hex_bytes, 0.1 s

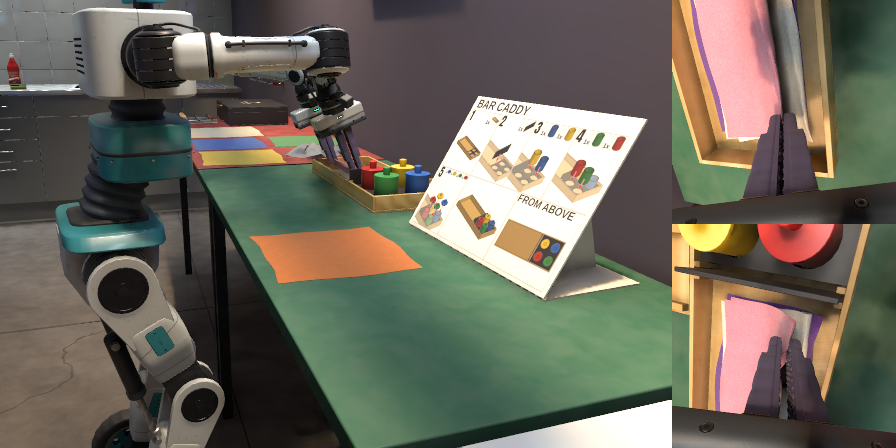R 57 308 1523, 35 93 13, -88 37 -30, 7. L -8 311 1699, 35 93 11, -88 36 -31, 2. Base. Camera 361, 0 29 96, 100 -1 0

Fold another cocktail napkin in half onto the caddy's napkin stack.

7FD816804800800800F0E80081E80B800800800FFB800800800
